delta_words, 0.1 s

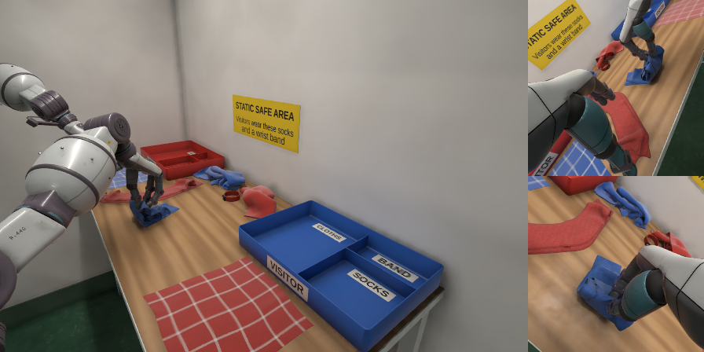R -376 402 808, -12 98 -16, 63 19 75, 1, tips 22 45 154, 29 67 155, 5 66 155. L -593 345 972, 8 100 0, -100 8 0, 119, tips 21 14 152, 30 -130 153, 6 -130 154. Base. Camera 477, 0 36 93, 100 -1 0

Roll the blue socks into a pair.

R right 5 up 3 away 10 tipnear 3 ccw 3 tipleft 3 close 1t503535485i500477489m501489494 L right 0 tipaway 0t500499500i500500500m500500500 B500500500
